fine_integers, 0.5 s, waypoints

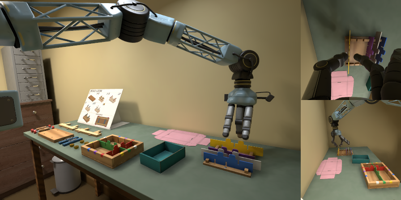R 764 -486 894, -12 0 -99, -99 7 12, 16, tips 0 -21 176, 30 122 159, 0 19 178, -30 120 161. Base. Camera 47 -538 1122, 82 56 -13, 55 -83 -5
76405,-48560,89409,20777,-22374,-1221,1628,0,-2099,17604,3034,12228,15920,0,1859,17762,-3034,11997,16127,0,0,0

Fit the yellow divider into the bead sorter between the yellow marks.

76557,-48810,87487,20938,-22243,-1278,370,0,-1406,17428,3034,12338,15800,0,910,17595,-3034,12342,15839,101,0,0
